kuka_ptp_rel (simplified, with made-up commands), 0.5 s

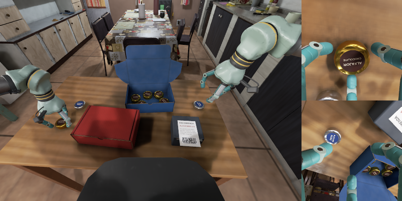R joints 113 55 -102 109 -104 93 111, 493 -251 176, 16 18 -97, -9 98 17, 69, tips 0 -42 147, 37 21 146, -37 21 146. L joints 104 63 -118 97 -115 96 129, 453 431 24, -9 5 -99, -59 80 10, 68, tips 0 42 146, 36 -21 147, -37 -21 146. Torso joints 260. Base. Head 0 45. Camera 107 1 517, 70 0 -71, 0 -100 0

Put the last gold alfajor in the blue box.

R: GRIP(69.0)
L: PTP_REL {A1 -0.17, A2 -0.01, A3 0.02, A4 -0.05, A5 0.00, A6 -0.17, A7 0.06}
L: GRIP(49.8)
L: SET_thumb({thumb_x 0.0, thumb_y -7.0, thumb_z 0.0})
L: SET_index({index_x -6.7, index_y 3.8, index_z 0.0})
L: SET_middle({middle_x 6.4, middle_y 3.8, middle_z 0.0})
